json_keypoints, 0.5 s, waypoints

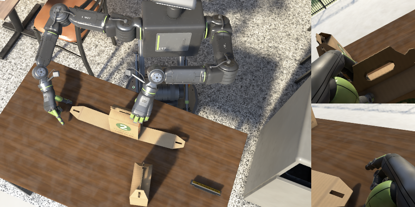R 353 -522 26, 25 61 -75, 96 -25 11, 72, tips 15 -12 123, 16 106 124, 6 43 74, -10 40 66, -21 39 59. L 456 -198 190, 2 -20 -98, -93 35 -9, 15, tips 16 -27 124, 21 -57 125, 4 -56 125, -13 -55 122, -27 -54 110. Base. Camera 1039 -216 1511, -43 8 -90, 7 100 5
{"right": {"points": [323.3, -595.3, 116.6, 308.8, -510.3, 21.4, 397.1, -533.7, 31.3], "thumb": [15.2, -12.3, 123.0], "index": [15.7, 106.1, 123.5], "middle": [6.5, 43.2, 73.7], "ring": [-9.7, 39.9, 65.7], "little": [-21.0, 38.7, 59.2]}, "left": {"points": [453.9, -174.6, 308.1, 440.1, -192.1, 188.9, 472.3, -204.3, 192.0], "thumb": [15.8, -27.0, 123.6], "index": [21.2, -56.7, 125.2], "middle": [4.3, -56.4, 124.8], "ring": [-13.0, -54.6, 121.5], "little": [-27.4, -53.6, 109.6]}, "base": [0.0, 0.0, 0.000]}

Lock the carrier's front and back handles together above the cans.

{"right": {"points": [323.7, -595.8, 116.2, 309.0, -510.7, 21.0, 397.4, -534.2, 30.8], "thumb": [15.4, -13.0, 122.3], "middle": [6.5, 44.0, 73.2], "ring": [-9.7, 40.0, 65.7], "little": [-20.8, 38.6, 59.2]}, "left": {"points": [448.2, -172.4, 287.7, 447.2, -194.7, 169.4, 465.7, -201.6, 172.2], "thumb": [16.1, -37.3, 122.1], "index": [20.3, -51.7, 124.2], "middle": [4.3, -54.4, 124.8], "ring": [-12.0, -53.6, 121.5]}, "base": [0.0, 0.1, 0.000]}
